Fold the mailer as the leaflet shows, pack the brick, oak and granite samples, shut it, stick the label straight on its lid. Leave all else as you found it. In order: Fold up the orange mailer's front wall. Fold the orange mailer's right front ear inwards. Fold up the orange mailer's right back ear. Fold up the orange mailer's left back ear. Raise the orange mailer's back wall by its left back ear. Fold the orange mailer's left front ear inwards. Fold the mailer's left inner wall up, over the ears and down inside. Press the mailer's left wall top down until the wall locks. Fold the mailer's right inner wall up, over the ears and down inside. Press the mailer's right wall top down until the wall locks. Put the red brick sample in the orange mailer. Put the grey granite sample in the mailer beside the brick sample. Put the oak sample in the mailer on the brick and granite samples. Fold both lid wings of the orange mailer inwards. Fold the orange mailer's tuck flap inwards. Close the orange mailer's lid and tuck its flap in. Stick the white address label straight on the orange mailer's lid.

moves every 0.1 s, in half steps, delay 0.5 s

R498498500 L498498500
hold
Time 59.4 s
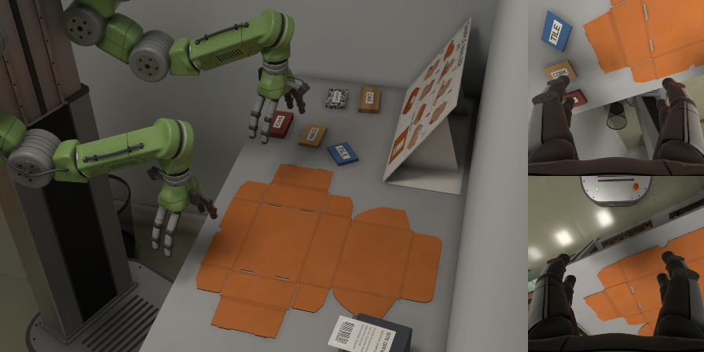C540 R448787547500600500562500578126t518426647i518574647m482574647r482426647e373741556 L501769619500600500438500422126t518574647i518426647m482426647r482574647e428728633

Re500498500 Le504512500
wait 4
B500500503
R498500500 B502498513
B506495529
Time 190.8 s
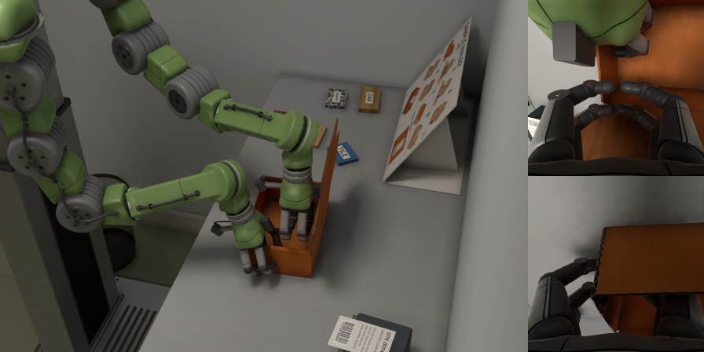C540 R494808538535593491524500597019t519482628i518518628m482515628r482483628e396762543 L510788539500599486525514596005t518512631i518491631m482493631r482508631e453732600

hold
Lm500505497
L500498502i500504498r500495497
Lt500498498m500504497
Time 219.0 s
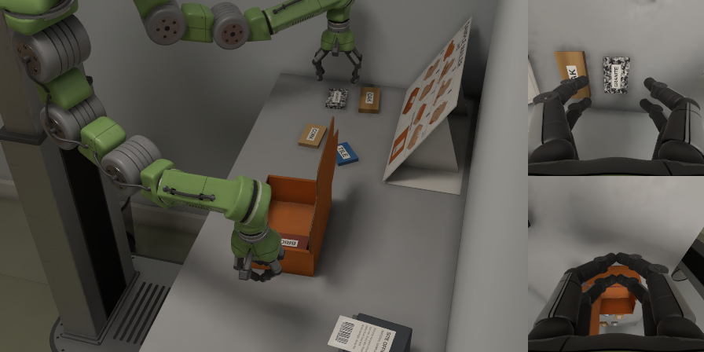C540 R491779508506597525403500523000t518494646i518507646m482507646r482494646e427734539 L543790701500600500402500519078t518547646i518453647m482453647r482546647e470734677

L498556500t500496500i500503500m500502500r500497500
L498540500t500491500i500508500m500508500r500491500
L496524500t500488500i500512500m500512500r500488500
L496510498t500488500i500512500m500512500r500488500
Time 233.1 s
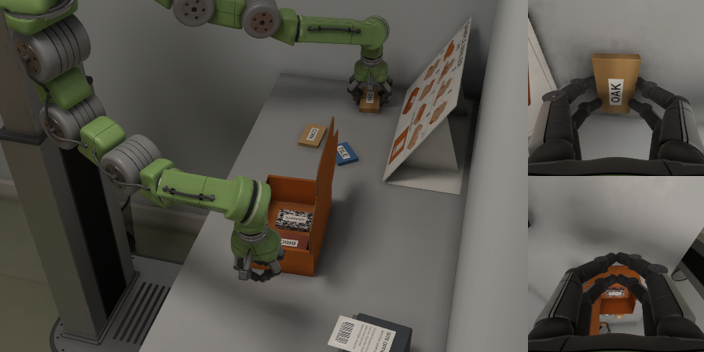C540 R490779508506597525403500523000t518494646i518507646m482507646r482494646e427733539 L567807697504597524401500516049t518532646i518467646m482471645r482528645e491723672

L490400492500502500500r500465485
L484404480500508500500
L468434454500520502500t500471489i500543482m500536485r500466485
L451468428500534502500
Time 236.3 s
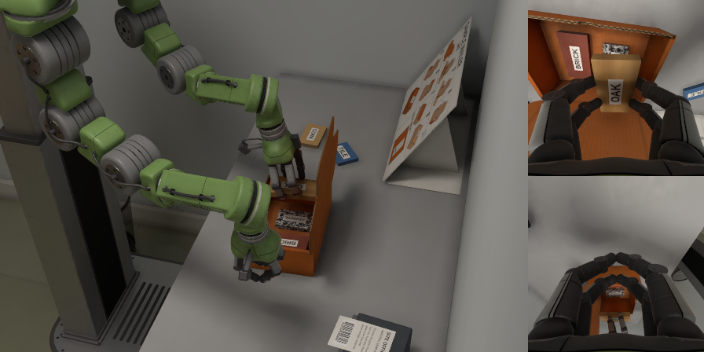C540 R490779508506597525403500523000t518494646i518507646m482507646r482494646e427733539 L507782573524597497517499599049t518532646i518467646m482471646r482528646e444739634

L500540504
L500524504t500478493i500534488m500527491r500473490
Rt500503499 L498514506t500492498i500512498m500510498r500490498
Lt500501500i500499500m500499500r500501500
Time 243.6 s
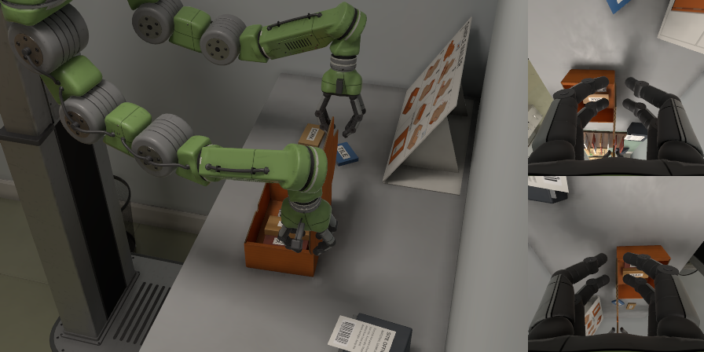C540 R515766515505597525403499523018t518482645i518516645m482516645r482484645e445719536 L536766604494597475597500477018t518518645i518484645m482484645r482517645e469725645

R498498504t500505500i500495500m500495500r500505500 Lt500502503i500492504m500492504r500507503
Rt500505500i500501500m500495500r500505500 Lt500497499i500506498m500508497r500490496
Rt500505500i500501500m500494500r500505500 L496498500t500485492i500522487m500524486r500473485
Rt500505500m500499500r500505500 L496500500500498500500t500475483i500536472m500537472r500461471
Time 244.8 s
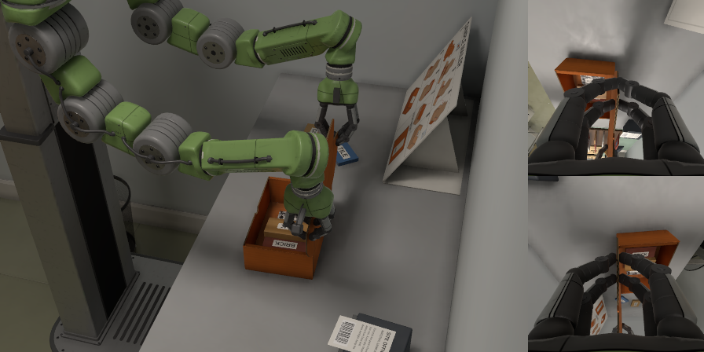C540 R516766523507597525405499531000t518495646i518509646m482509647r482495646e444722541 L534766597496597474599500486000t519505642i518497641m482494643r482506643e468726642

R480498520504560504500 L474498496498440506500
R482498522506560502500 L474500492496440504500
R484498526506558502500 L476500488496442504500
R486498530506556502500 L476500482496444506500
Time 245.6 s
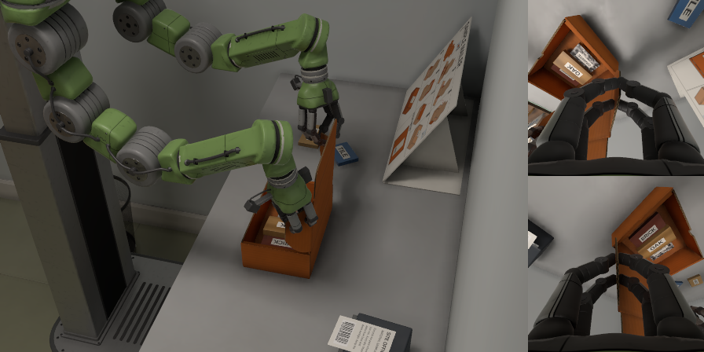C540 R510766528521597516456495590000t518496645i518508644m482508646r482496645e433735548 L526766595512596476580505560000t519506643i518497641m482493643r482505643e454730644

R506498530506544498500 L490500472494456500500
R508498528506536498500t500528480m500457464 L494500474494464500500
R506496522504526498500 L496498480494474502500
R504496518504514500500 L496498486496488502500
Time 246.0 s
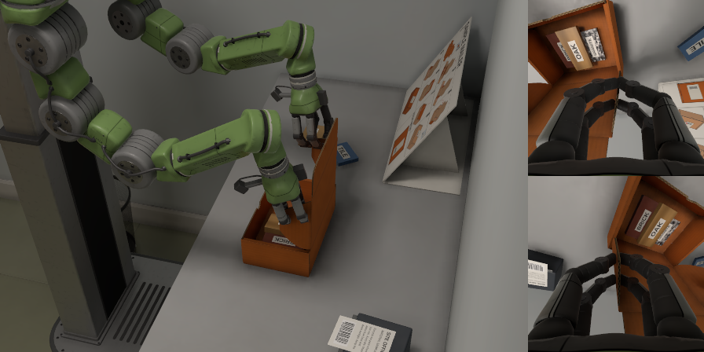C540 R508766533525596510496491600000t518496644i518508645m482506646r482495645e429740552 L522766591518596480548509587000t519506642i518497642m482494643r482506643e450730643

R502496510502498500500 L496500496498504500500m500534473r500460470
R498498502500482500500 L496500504500518498500
R494498490498460500500 L498500514502540498500t499478485
R492496480496442500500t500522486i500467478m500465475r500534476 L502500524504558498500i500534474m500534473r500461471
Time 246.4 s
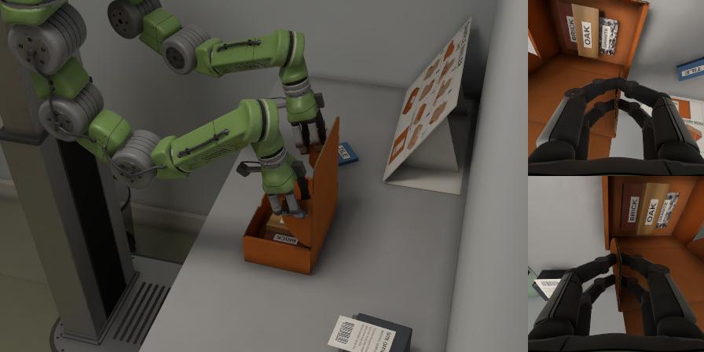C540 R509766538528596504528488595000t518496644i518508645m482506646r482494645e427743556 L521766587524596484517512598000t519504642i518497641m482496642r482509644e448729641

R494496474496434500500t500508496i500487494m500486493r500513494 L506500528506568498500t499485491i500526484m500526483r500469481
R498496472496434500500t500499500i500500501m500499500r500500501 L510500528506568498500t499499500i500505498m500506497r500490496
R502496472496440500500t500499500i500501500m500501500r500499500 L514500522504560498500t499515504i500483504m500485503r500511502
R502496476496450498500t500501499i500500499m500498499r500500499 L512500518502552498500t499511505i500487505m500488504r500509503
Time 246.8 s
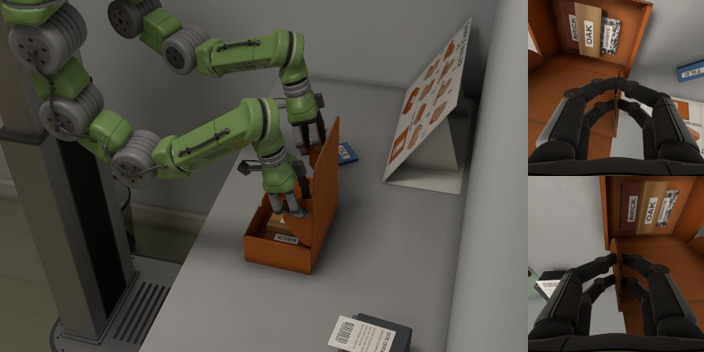C540 R509766538528596504525488596000t518496644i518508645m482506646r482494645e427743556 L521766587523596483520512597000t519505642i518496642m482496643r482508644e447729641

R494498480496462498500t500501499i500500499m500499499r500500499 L504500520502542498500t499515504i500481505m500482503r500515503
R484498478496470498500t500498499i500503499m500501498r500497500 L496498528502532496500t500513501i500484502m500485501r500515502
R468496472498476500500t500488501i500511501m500510499r500488501 L486498542502524496500t500512500i500487500m500488500r500512500
R456496464498480500500t500480501i500518501m500518499r500483501 L478498554502520498500t500507500
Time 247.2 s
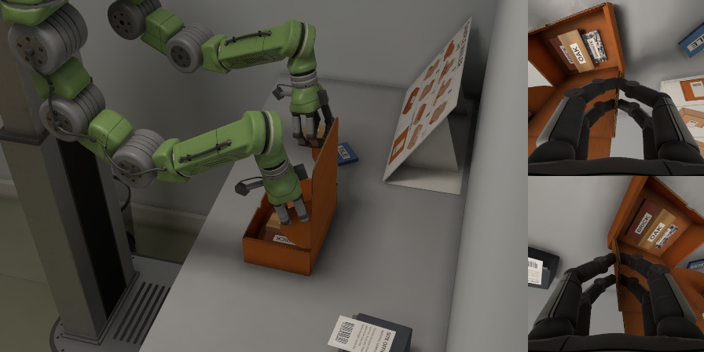C540 R509766532523596514479491597000t518494645i518509646m482508647r482493646e429740551 L523765593515596478561509579000t519506643i518496642m482494644r482508644e450729644

R452498460498484500500t500481501i500517501m500520500r500482501 L478498560500516500500
R458500460498488500500t500489501i500510501m500512501 L482498556500514500500i500499500m500499500
R476500474500492500500 L490500534
R492500492
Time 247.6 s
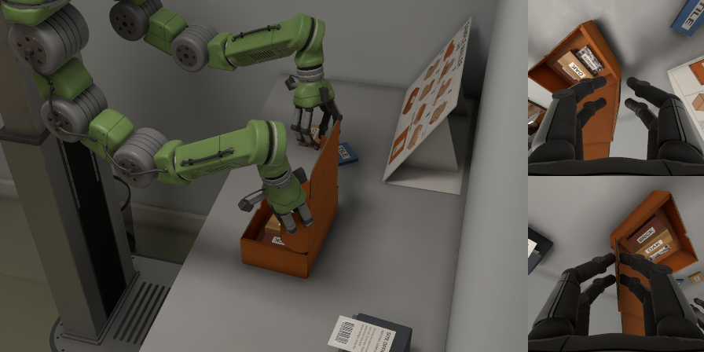C540 R507766527520596517453494588004t518492645i518512645m482510646r482491645e431736548 L524766597510596475581506558033t518525647i518476647m482475647r482525647e452730645

L500500502
hold
hold
hold
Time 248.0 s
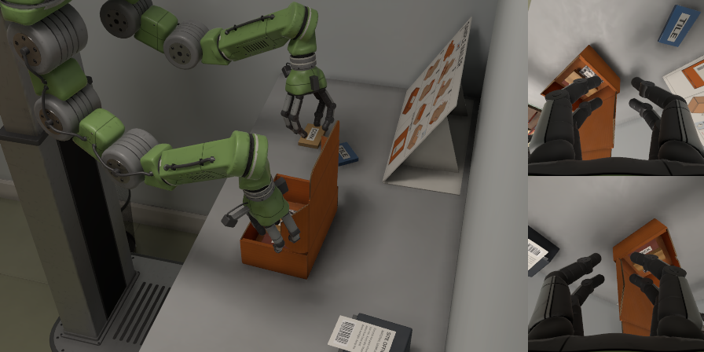C540 R498766519518597519444495583041t518471646i518529647m482529646r482472646e426734545 L520765609508596474587505549042t518529647i518471647m482471647r482529646e447731651

L496498502
R496498502 L496498502
hold
hold
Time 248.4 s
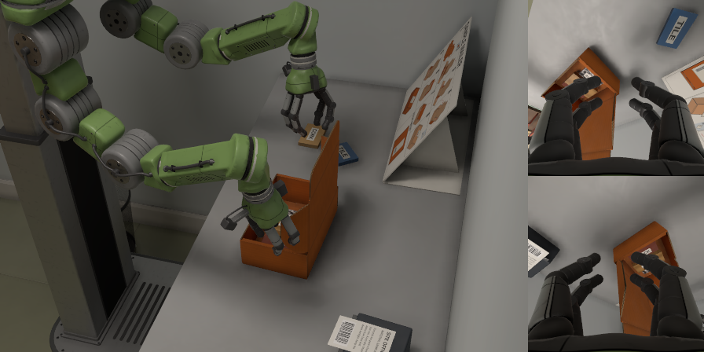C540 R498766518518597519443494582043t518471647i518530647m482530647r482471647e426734545 L520766609508596475587506549042t518529647i518471647m482471647r482529646e447731651

hold
R494498494498496498500t500499500i500501500m500501500r500498500 L494484504502506498500
R488498486496490496500t500497500i500502500m500502500r500497500 L488464504504514496500t500499500m500501500
R486496480494480494500t500496500i500503500m500503500r500496500 L478440496508524492500i500501500r500499500
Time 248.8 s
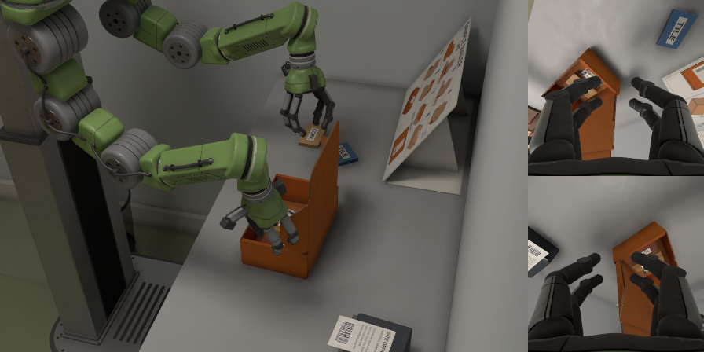C540 R498766518518597519443494582043t518471647i518530647m482530647r482471647e426734545 L519766609508596475587506549042t518529647i518471647m482471647r482529646e446731651

R490496480492472492500 L468424480512534490500
R498496486494468490500 L464430450514538490500
R508496496494466490500m500501500 L465446422514540490500r500499500
R516494500494464490500 L471458404514540488500
R518494502496464492500 L479460402514540488500
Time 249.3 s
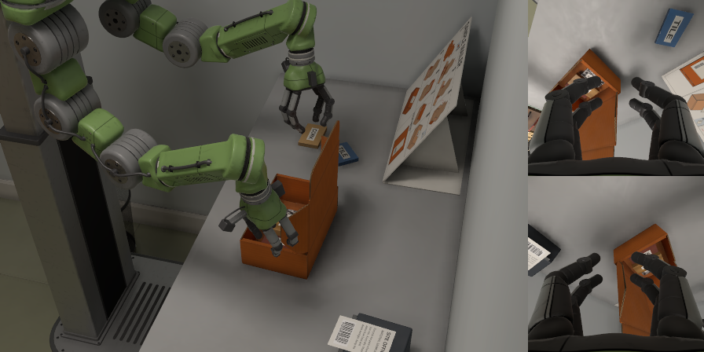C540 R497766517519597518440496580044t518470647i518530647m482530647r482470647e425734545 L519762610508597476589504545042t518529647i518471647m482471647r482529646e446730651

R518494504496466492500 L497454406512538490500
R520492506496466490500e508498498 L517446412510538490500e539446432
R520492508496464490500e514490494 L535440418510536488500
R520492508496464490500 L547440426510534488500
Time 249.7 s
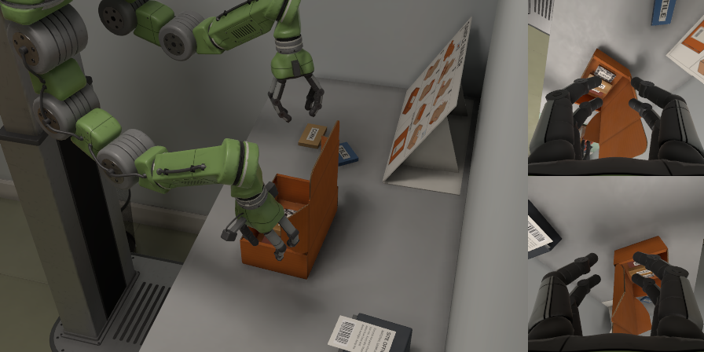C540 R497765514521596518422505562049t518467647i518532647m482532647r482467646e426733543 L511747597511598483598492515041t518528647i518472647m482472647r482528646e447721643

R520492506496464490500 L550452436508528490500
R520492506496466492500 L550466450504522492500
R518492506496470492500 L540486470502512494500
R514494508496474492500 L530500488
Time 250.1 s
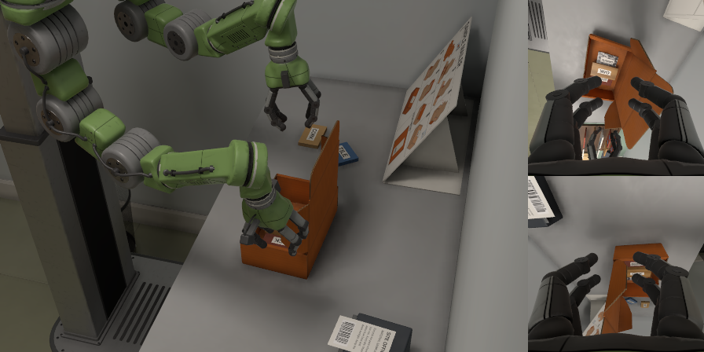C540 R501764514522595521410511542049t518467647i518532647m482533647r482467646e428731542 L511739579514598489598485489041t518528647i518472647m482472647r482528646e452713632

R508494508498480494500 L514504500
R504494506498488496500 L504500506496500498500
L498500506
hold
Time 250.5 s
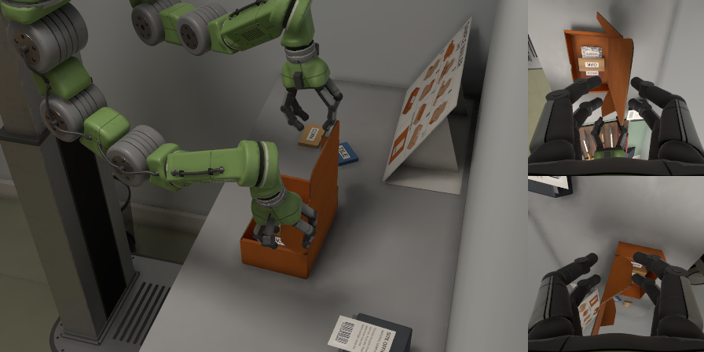C540 R506763515522595524403518516049t518467647i518532647m482533647r482467646e431728541 L522729565518598493592481467041t518528647i518472647m482472647r482528646e462702618

R498498502500500500500 L498498502
hold
hold
hold
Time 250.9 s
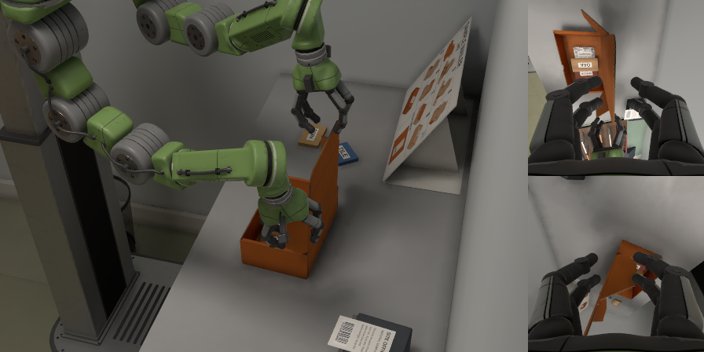C540 R509762516522594526403522501049t518467647i518532647m482533647r482467646e433727540 L526729563519598493592480465041t518528647i518472647m482472647r482528646e465702616

hold
R498498502 L500498504
hold
hold
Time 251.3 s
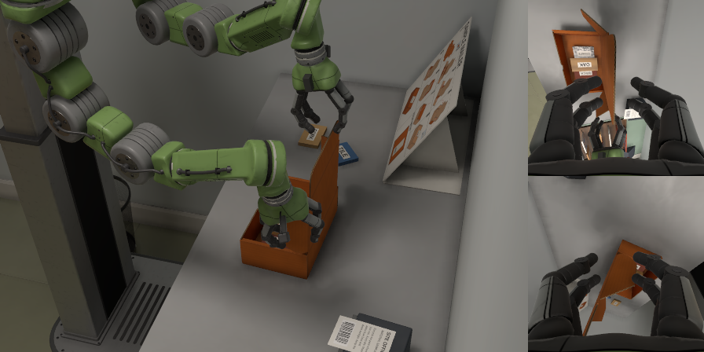C540 R509762516522594526403523500049t518467647i518532647m482533647r482467646e433727540 L526729563519598492591479465041t518528647i518472647m482472647r482528646e465702617

L498500504
hold
L498502504t500494500i500505500m500505500r500495500
L498508502
L496520502t500494500i500505500m500505500
L496534502t500497499i500504499m500504499r500496499
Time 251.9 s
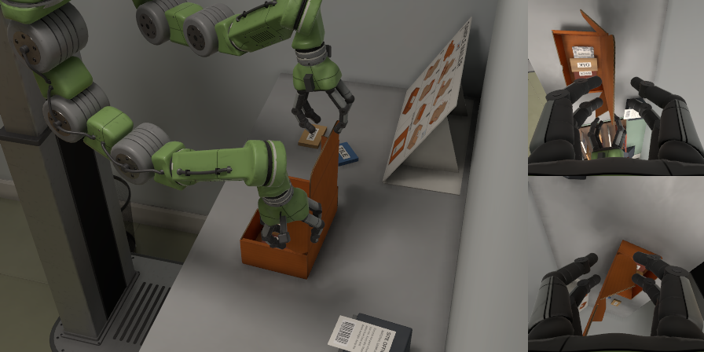C540 R509762516522594526403523500049t518467647i518532647m482533647r482467646e433727540 L526729563519598492592479465041t518528647i518472647m482472647r482528646e465702617

L496542502t500489496i500515495m500515495r500485495
L498542502t500498499i500503499m500503499r500498499
L498532502500500498500t500503501i500498501m500498501r500502501
L498520504t500506502i500494503r500506503
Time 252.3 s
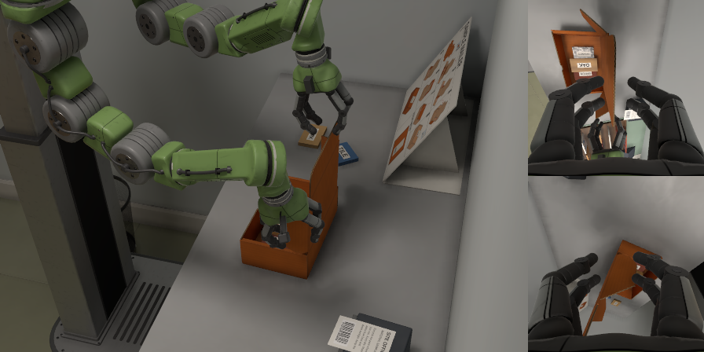C540 R509762516522594526403523500049t518467647i518532647m482533647r482467646e433727540 L526731563519598492592479465031t518523647i518476647m482476647r482524646e465703617

L496510502
L498504504500500500500
hold
hold
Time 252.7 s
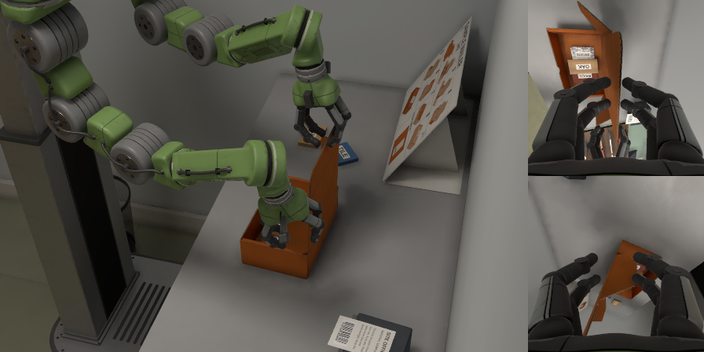C540 R509762516522594526403523500049t518467647i518532647m482533647r482467646e433727540 L526739563519598492592479465017t518517645i518484644m482484644r482517644e464709617

Lt500496500i500505500m500504500r500495500
hold
Lt500495500i500505500m500504500r500495500
Lt500496500i500506500m500504500r500495500
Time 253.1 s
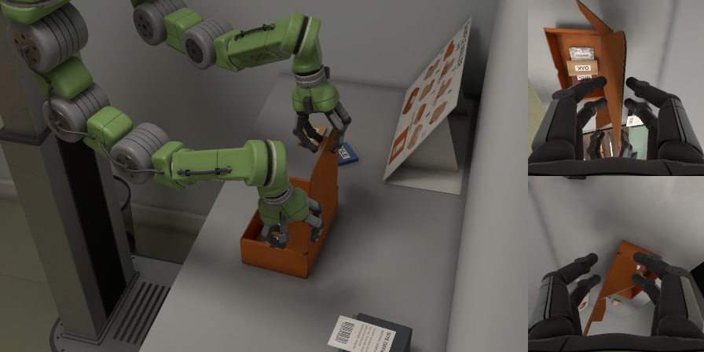C540 R509762516522594526403523500049t518467647i518532647m482533647r482467646e433727540 L526742563520598493591479465026t518521646i518479647m482479646r482521647e463711618

Lt500496500i500505500m500504500r500495500
L498498502t500496500i500506500m500504500r500495500
Lt500496500i500506500m500504500r500495500
Lt500496500i500506500m500504500r500495500
Lt500496500i500506499m500504500r500494499
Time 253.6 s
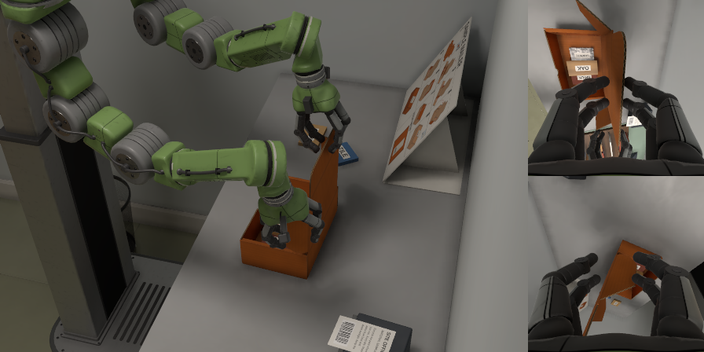C540 R509762516522594526403523500049t518467647i518532647m482533647r482467646e433727540 L526742563520598493591479465018t518517646i518483647m482483646r482517647e464711618

Lt500496500m500504500r500494499
Lt501500500i500501499m500504500r500500499
Lt500501500m500505500
Lt500499500i500502499m500501500r500498499
